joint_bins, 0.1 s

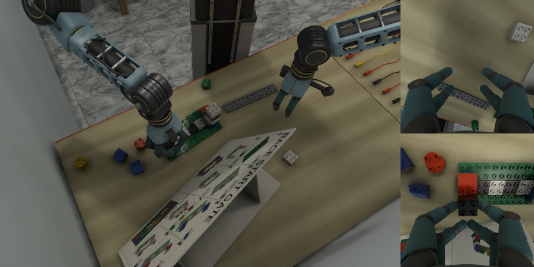R joints 11 46 -50 110 37 -74 -74, 354 -182 61, 9 9 -99, -56 83 3, 29, tips 19 -22 130, 19 24 131, -19 7 127, -19 -7 126. L joints 64 49 -121 127 -138 65 56, 240 159 81, -1 0 -100, 79 -62 -1, 50, tips 18 33 131, 19 -34 131, -19 -33 131, -19 33 131. Torso joints 841. Base. Camera 715 -125 792, -48 3 -88, 6 100 0

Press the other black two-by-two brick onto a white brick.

128 128 128 128 128 128 128 112 128 123 128 128 132 128 128 136 130 128 120 130 128 128 128 128 128 128 128 114 128 128 128 128 128 128 128 128 128 128 128 128 128 128 128 128
